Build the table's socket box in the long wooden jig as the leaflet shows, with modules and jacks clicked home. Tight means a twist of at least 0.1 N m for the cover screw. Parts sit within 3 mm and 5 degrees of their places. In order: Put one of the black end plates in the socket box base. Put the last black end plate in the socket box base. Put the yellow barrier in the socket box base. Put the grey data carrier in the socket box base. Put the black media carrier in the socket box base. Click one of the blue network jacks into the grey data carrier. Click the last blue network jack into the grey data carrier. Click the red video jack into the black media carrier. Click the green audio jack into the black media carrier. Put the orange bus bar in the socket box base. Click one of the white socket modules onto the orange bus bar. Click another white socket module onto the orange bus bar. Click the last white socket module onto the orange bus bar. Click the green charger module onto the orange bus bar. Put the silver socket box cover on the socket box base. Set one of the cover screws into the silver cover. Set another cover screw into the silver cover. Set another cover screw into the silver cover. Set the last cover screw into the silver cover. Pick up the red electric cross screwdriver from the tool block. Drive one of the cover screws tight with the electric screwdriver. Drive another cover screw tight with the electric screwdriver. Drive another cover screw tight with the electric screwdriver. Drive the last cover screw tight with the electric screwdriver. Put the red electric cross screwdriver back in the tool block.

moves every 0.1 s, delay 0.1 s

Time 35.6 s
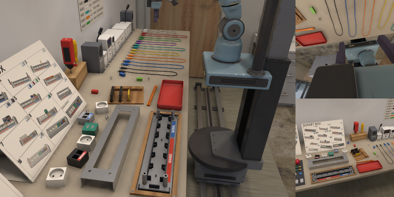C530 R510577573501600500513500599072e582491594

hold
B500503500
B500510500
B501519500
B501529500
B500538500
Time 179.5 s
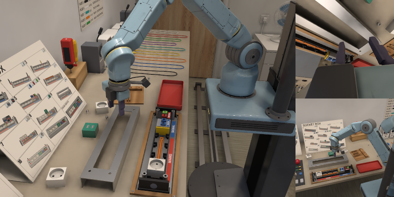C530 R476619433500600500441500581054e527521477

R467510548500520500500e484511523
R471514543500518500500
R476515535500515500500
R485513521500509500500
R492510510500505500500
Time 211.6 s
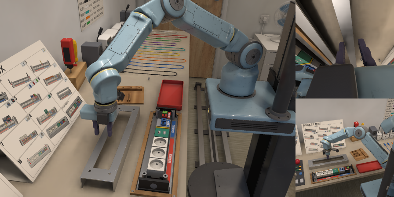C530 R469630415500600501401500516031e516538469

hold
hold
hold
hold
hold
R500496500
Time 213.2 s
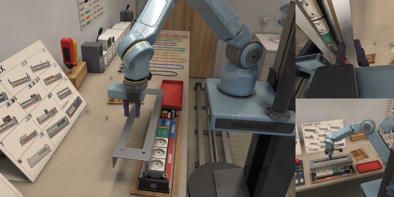C530 R494610414499600501401499516022e532518472

R533513498
R519515499
R507512500
R501508500
R500503500
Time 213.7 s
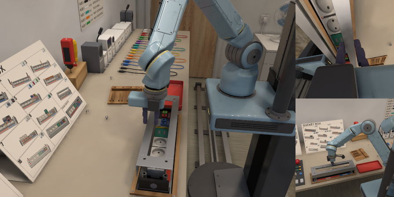C530 R506617413500600501401500516022e536515470

hold
R500499500500500499500
hold
hold
hold
R500502500
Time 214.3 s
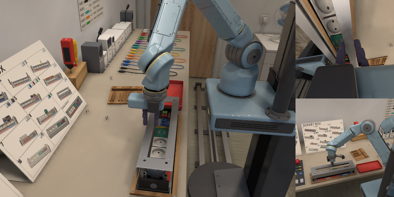C530 R506617413500600501401500516022e535515470

R500507500
R500510500
R501511500501500502500e496505496
R502510499501500503500
R503508499500500503500
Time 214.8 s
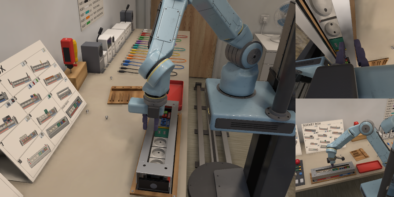C530 R506622413498600502401498516022e534517468

R502506500500500502500
R500504500
R500503500
R500502500
R500501500
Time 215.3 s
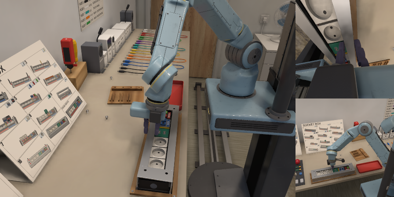C530 R506626412496600502401496516022e534518466

R498500500
R498501501500500497500
R498502501499500495500
R498502500500500496500
R500501500
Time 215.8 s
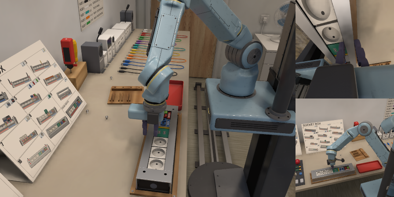C530 R505627413501600501401500516022e531520467

R501500501501500500500
R501499502
R501500502
R500500500499500500500
R500500500
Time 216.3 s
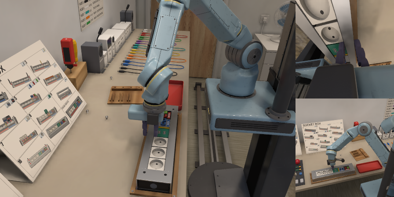C530 R506628413501600502401500516022e531521467

hold
hold
R501501500500500500510
R501501500500500500506
hold
hold
